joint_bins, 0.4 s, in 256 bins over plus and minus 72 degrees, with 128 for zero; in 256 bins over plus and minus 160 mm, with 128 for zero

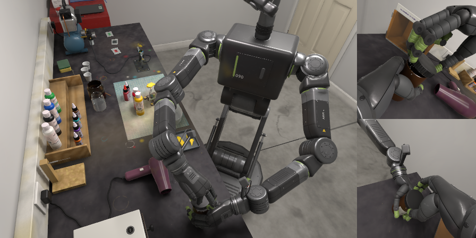R joints 83 8 -61 41 98 -68 -52, 642 11 128, 4 17 -98, 24 96 17, 55, tips 16 13 124, 24 82 126, 6 83 125, -10 43 56, -22 42 51. L joints 59 22 -65 61 123 -22 7, 645 -16 53, -4 -94 -34, -100 6 -3, 20, tips 16 -27 122, 21 -64 124, 4 -60 123, -13 -64 121, -27 -75 109. Torso joints 281. Camera 998 96 856, -63 -30 -72, -44 90 1

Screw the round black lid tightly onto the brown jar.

128 126 128 125 128 129 126 106 128 128 128 128 128 128 128 128 128 128 128 128 128 128 128 128 128 128 128 128 128 128 13 128 128 128 128 128 128 128 128 128 128 128 128 128 128 128 128
